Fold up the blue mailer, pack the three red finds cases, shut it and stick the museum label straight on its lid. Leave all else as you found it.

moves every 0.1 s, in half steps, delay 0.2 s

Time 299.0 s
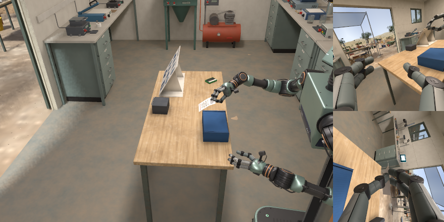C534 R562717603424525440468405501000t500495645i512507646m488507646e683722636 L571731499424500565563528573065t500542645i512460647m488459646e689742433

hold
hold
hold
hold
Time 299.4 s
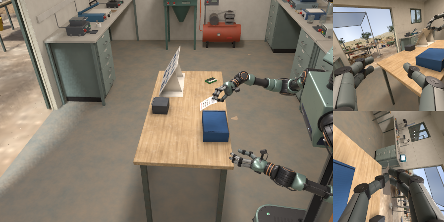C534 R562717603424526440468405500000t500495645i512507646m488507646e683722637 L571732499424500565563527573065t500542645i512460647m488459646e690742433

hold
hold
hold
hold
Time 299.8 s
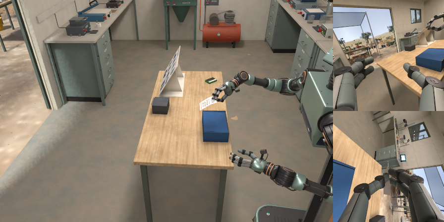C534 R562717604424525440468405501000t500495645i512507646m488507646e684722637 L572731499424500565563527573065t500542645i512460647m488459646e690742434

hold
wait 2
R526530515495494504500
R549562535494488508500
R562572544496494508500
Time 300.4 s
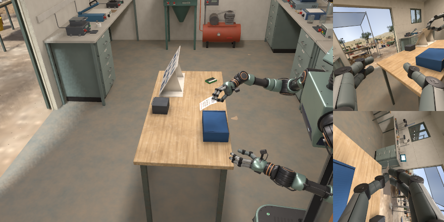C534 R563718604425525439468405501000t500495645i512507646m488507646e686721638 L572732499424500565563527573065t500542645i512460647m488459646e690742434

R564566543498504507500
R564570543496508508500
R557564538494508508500
R533536522497506505500
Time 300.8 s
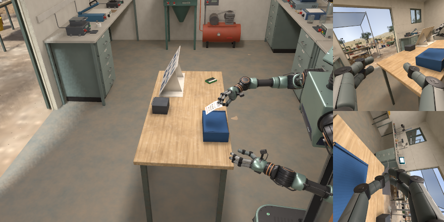C534 R578736615424518438474404504000t500495645i512507646m488507646e700710642 L572731499424500565563527573065t500542645i512460647m488459646e690742434

hold
R502498499
hold
hold
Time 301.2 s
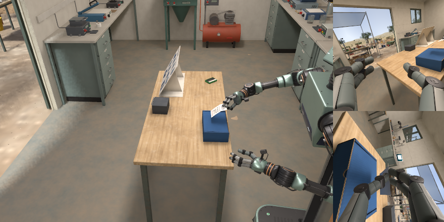C534 R582741618422515440477403507000t500495645i512507646m488507646e703708643 L572732499424500565563527573065t500542645i512460647m488459646e690742434

hold
hold
hold
R502498496
